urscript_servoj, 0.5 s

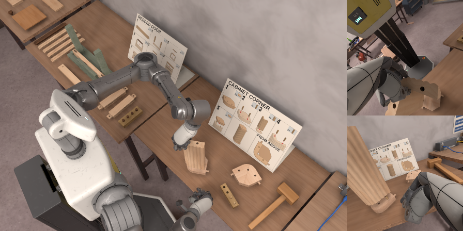R joints -16 50 -46 119 -37 -24 130, 390 -175 101, 23 73 -64, 95 -31 0, 0, tips 22 48 87, 19 49 134, 7 47 80, -11 44 72. L joints 71 26 -62 115 104 -98 -77, 435 -29 298, 20 0 -98, 98 -1 20, 18, tips 16 -36 133, 26 -69 134, 8 -70 134, -11 -46 60. Torso joints 835. Camera 145 -606 1572, 21 48 -85, 83 -55 -10
servoj([-0.2754, 0.8794, -0.8105, 2.0796, -0.6392, -0.4155, 2.2740]) # right
rq_move(255) # right
set_thumb([0.022, 0.048, 0.087]) # right
set_index([0.019, 0.049, 0.134]) # right
set_middle([0.007, 0.047, 0.080]) # right
set_ring([-0.011, 0.044, 0.072]) # right
servoj([1.2446, 0.4493, -1.0872, 2.0111, 1.8233, -1.7121, -1.3459]) # left
rq_move(212) # left
set_thumb([0.016, -0.036, 0.133]) # left
set_index([0.026, -0.069, 0.134]) # left
set_middle([0.008, -0.070, 0.134]) # left
set_ring([-0.011, -0.046, 0.060]) # left
set_torso([0.835])

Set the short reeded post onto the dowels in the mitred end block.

servoj([-0.2763, 0.8791, -0.8099, 2.0792, -0.6398, -0.4145, 2.2741]) # right
set_index([0.019, 0.052, 0.134]) # right
set_middle([0.007, 0.046, 0.081]) # right
set_ring([-0.011, 0.043, 0.072]) # right
servoj([1.2418, 0.4460, -1.0934, 2.0182, 1.8086, -1.7107, -1.3481]) # left
rq_move(248) # left
set_thumb([0.008, -0.068, 0.118]) # left
set_index([0.024, -0.054, 0.129]) # left
set_middle([0.006, -0.055, 0.127]) # left
